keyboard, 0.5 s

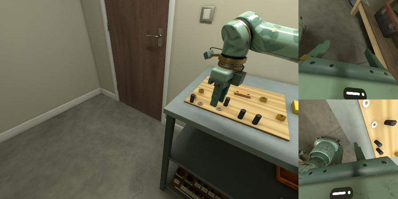R 232 263 379, 0 100 0, 79 0 62, 34. L -284 851 -419, 29 51 -81, -82 -31 -48, 110. Base. Head -14 34. Camera 1234, 0 56 83, 100 0 0

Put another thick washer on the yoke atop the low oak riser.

R> d55 f12 w80 q1
